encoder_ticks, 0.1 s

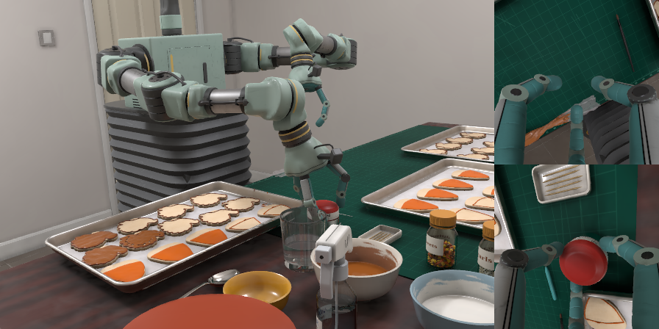R joints 81 19 -73 39 -121 88 -58, 724 -179 55, 23 27 -93, -60 -72 -36, 55, tips 0 -27 146, 35 20 146, -35 20 146. L joints 88 36 -75 121 -132 106 -37, 470 84 162, 26 -23 -94, 0 -97 24, 44, tips 0 30 146, 26 -15 147, -26 -15 146. Torso joints 252. Camera 1287 -939 397, -69 67 -25, 71 71 -6
2969,2261,1213,2493,674,3045,1383,55,0,-27,146,35,20,146,-35,20,146,3049,2456,1191,3429,544,3253,1629,44,0,30,146,26,-15,147,-26,-15,146,252

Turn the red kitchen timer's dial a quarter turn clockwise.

2969,2261,1213,2494,673,3046,1384,40,0,-14,141,17,10,141,-17,10,141,3049,2456,1191,3429,544,3253,1629,45,0,30,146,27,-15,147,-27,-15,146,252
